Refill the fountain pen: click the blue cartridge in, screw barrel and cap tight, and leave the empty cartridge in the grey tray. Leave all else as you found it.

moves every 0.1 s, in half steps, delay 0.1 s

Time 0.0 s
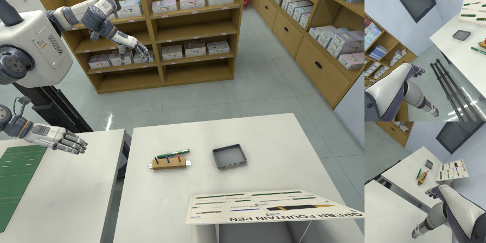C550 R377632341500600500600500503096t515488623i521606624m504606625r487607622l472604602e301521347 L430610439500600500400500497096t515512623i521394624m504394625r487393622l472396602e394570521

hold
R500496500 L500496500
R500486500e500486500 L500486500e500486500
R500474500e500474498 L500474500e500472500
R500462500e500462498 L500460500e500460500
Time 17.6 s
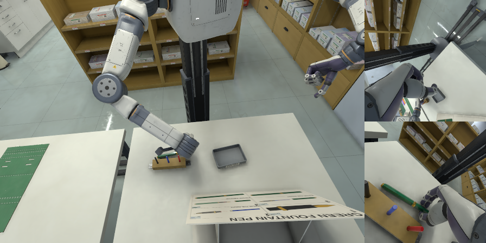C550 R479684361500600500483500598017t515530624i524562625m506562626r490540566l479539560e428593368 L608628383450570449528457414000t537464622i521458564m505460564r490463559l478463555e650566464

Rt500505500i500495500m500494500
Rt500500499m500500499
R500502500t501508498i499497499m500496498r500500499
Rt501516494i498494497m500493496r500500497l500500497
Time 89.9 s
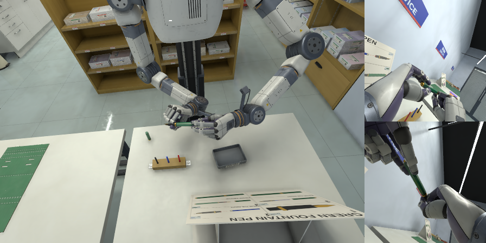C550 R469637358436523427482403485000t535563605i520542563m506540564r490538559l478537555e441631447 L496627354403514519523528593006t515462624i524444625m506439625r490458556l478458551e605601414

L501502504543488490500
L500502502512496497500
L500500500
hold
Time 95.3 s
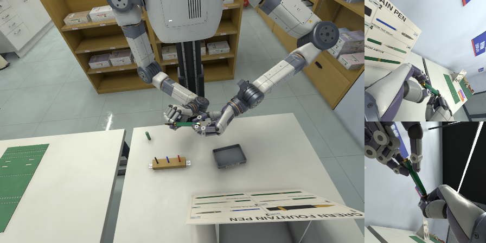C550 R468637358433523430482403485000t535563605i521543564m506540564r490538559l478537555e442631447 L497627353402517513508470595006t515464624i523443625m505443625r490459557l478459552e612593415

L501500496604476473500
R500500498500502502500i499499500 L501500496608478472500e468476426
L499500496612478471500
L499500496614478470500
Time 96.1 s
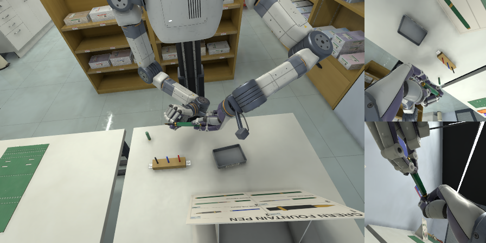C550 R468637358432523431483403484000t535563605i521542564m506540564r490538559l478537555e443631447 L497627353407530520465411470006t515464624i523443625m505443625r490458556l478459551e594590392

R498500499500502502500 L500504498615478472500e417490448
L500502498613478473500e425482452
L500502498580484481500
Ri498500500 L501500498533492492500
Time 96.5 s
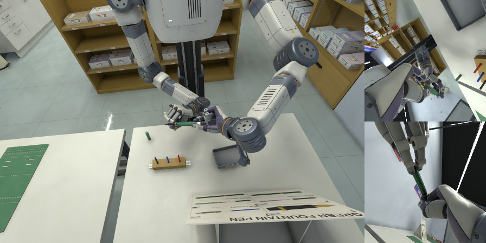C550 R468637358430523432484403484000t535564604i521542563m506540564r490538559l478537555e443631447 L497627353409528529463473411006t515464624i523443625m505443625r490458556l478459551e578588381

hold
L502500501500500500500
L500500500
hold
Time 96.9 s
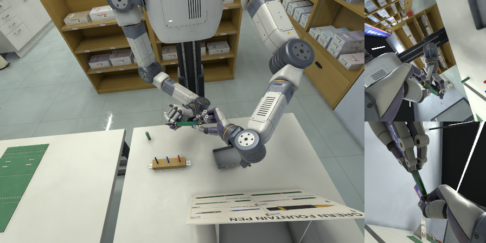C550 R468637358431523432484403484000t536563604i520542563m506540564r490538559l478537555e443631447 L497627353409527530466488407006t515464624i523443625m505443625r490458556l478459551e575588379

Ri500499500
hold
R500500500t494517478
hold
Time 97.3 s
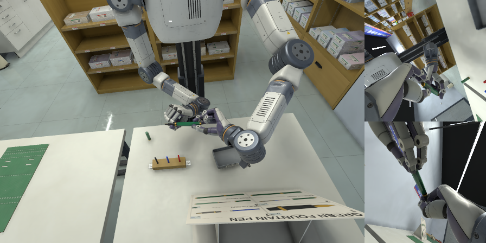C550 R468637358431523432483403484000t536564604i520542564m506540564r490538559l478537555e443631447 L497627353409527530465488407006t515464624i523443625m505443625r490458556l478459551e575588379

hold
Ri499500500 Lt500486495m500507497r500499500
Lt500494498i500503499m500503499
Lt500501500i500499500m500499500r500501500
L500500500492502502500t500503500i500497500m500497500r500501500e508490498
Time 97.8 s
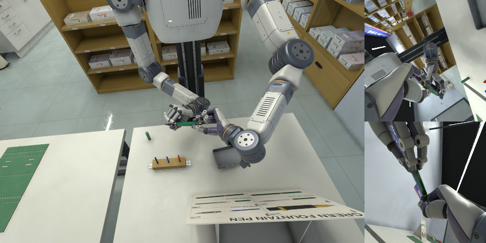C550 R468637358430523432484403484000t536564604i520542564m506540564r490538559l478537555e443631447 L497627353409527530465488407007t514465624i524442625m506443625r490457556l478459551e575588379

L500500500451510512500t500504500i500495500m500495500
Ri499501499 L500498502409516522500t500510500i500490500m500489500r500501502l500501502
Rt494517478 L503496503387520527500t501508500m500491500r500501506l501502505
L503496505383522526500i500495500l500501504
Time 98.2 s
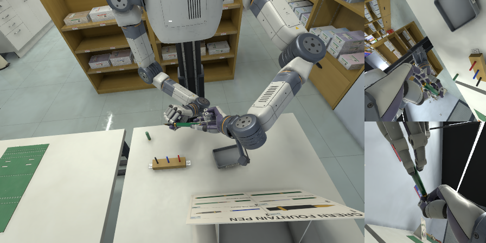C550 R468637358430523432484403484000t536564604i520542563m506540564r490538559l478537555e443631447 L497627353408529525462447424023t514472624i524434625m506434625r490459558l478459552e583585381

L501498504379522527500m501499500
Rt494517478 L500498502380520529500r500500502l500500502e584500568
Ri500499500 L501500504383518528500r500500502
L501500506383518528500r500500502
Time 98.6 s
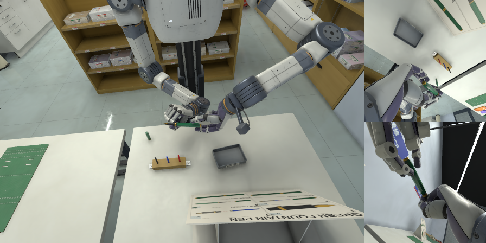C550 R468637358430523432484403484000t535563605i520543563m506540564r490538559l478537555e443631447 L497627353405527514472404500029t515475624i524432625m506431625r490459563l478460556e601584392

L501500506383516528500r500500502l500500502
L501502504381516529500r500500502
L500504502380516531500
Ri499500501 L500506500382516531500l501500501
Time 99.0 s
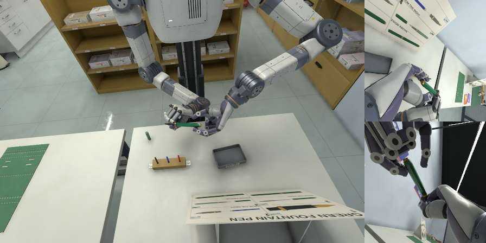C550 R468637358430523432484403484000t535564605i521542563m506540564r490538559l478537555e443631447 L497626353402516508495435576029t515475624i524432625m507431625r490459565l478460558e612589410

L502508500382514531500
L502510500382514531500
L501510498384514532500l500501501
L501510498382514533500
